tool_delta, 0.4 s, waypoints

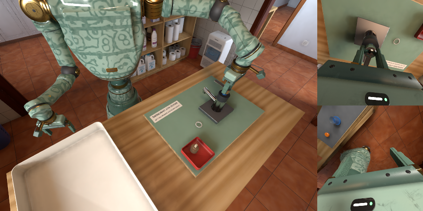R -509 718 386, 0 100 0, -99 0 -17, 110. L 342 487 500, 0 100 1, -76 0 -65, 33. Base. Camera 1505, 2 78 63, 100 -3 0

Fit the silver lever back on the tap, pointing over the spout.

R500500500 L500500511500500500490
